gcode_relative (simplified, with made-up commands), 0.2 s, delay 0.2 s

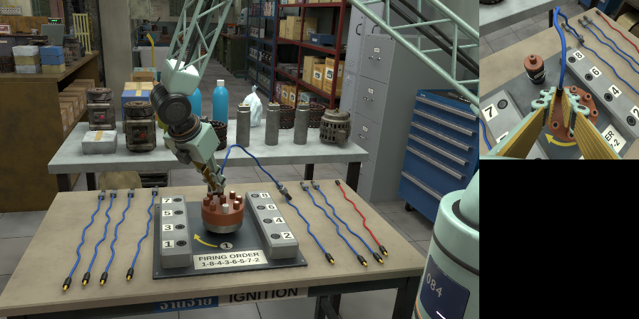R 545 -516 159, -39 -40 -83, -72 70 1, 14. Base. Camera 675 586 655, -17 -92 -35, -99 17 3

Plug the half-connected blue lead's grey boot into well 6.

G91 G1 X2.1 Y2.6 Z7.1 A0.0 B0.0 C0.0 S24.8
